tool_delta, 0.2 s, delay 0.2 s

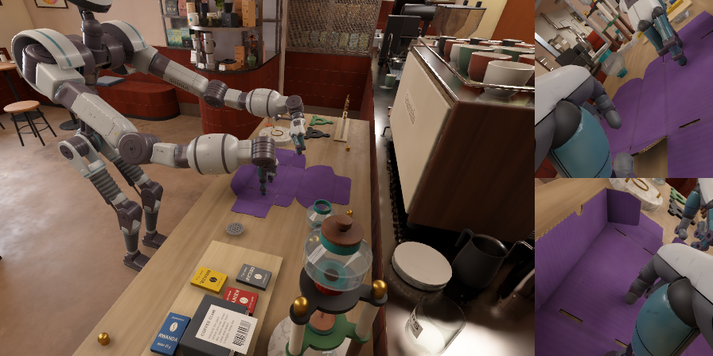R 9 671 924, 1 100 0, 30 0 95, 46, tips 22 13 153, 21 103 154, 8 54 91. L 161 640 1128, 19 92 -35, 2 36 93, 21, tips 24 -30 132, 25 -88 135, 8 -54 93. Base. Camera 693, 1 57 82, 100 -1 0

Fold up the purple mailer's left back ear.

R501498523501501500501t500499500i501501500m500500500 L502481500500501499497t502497501i500500500m500500500 B500500500
